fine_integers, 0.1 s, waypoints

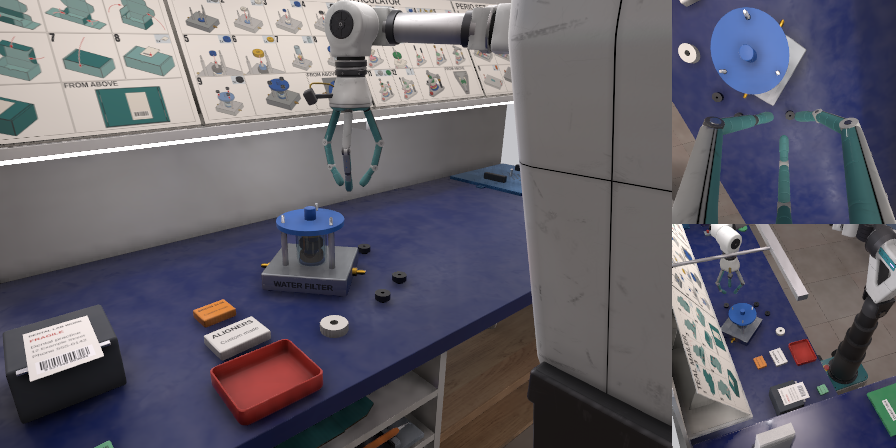R 638 -287 170, 1 0 -100, 68 -73 0, 38, tips 0 -25 199, 22 13 200, -22 13 199. Base. Camera -56 272 408, 75 -56 -35, -60 -80 -2
63769,-28659,17034,29198,11565,125,3786,0,-2521,19940,2203,1294,19982,-2184,1266,19944,0,0,0

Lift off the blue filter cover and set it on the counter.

61683,-18053,18056,29159,11649,-16,3698,0,-2444,19938,2147,1318,19974,-2187,1275,19938,57,27,-1
